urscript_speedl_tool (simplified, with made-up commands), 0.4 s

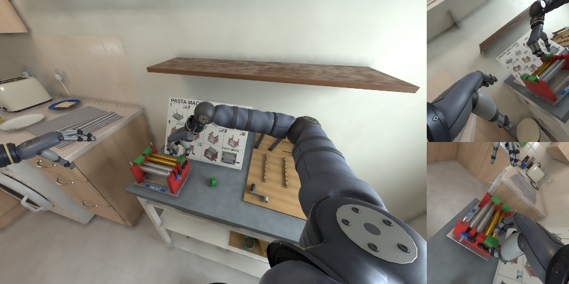R -136 410 428, -3 100 0, -97 -2 24, 32, tips 15 23 124, 24 71 125, 7 71 125, -10 41 64, -21 38 59. L -476 353 382, 35 82 45, -50 57 -65, 96, tips 15 12 123, 21 -106 124, 4 -106 125, -13 -107 122, -28 -104 102. Base. Head -33 39. Camera 546, 0 63 78, 100 0 0

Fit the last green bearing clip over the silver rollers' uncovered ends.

right: speedl(in_tool([0.014, -0.126, -0.034, 0.03, 0.38, -0.28]), a=5)
right: rq_move(166)
right: set_thumb([0.000, 0.000, 0.000])
right: set_index([0.000, 0.000, 0.000])
right: set_middle([0.000, 0.000, 0.000])
right: set_ring([0.000, 0.000, 0.003])
right: set_little([-0.001, 0.002, 0.002])
left: speedl(in_tool([0.000, 0.000, 0.000, 0.00, 0.00, 0.00]), a=5)
left: rq_move(0)
left: set_thumb([0.000, 0.000, 0.000])
left: set_index([0.000, 0.000, 0.000])
left: set_middle([0.000, 0.000, 0.000])
left: set_ring([0.000, 0.000, 0.000])
left: set_little([0.000, 0.000, 0.000])
set_base([0.000, 0.000, 0.000])
set_head([0.00, 0.00])
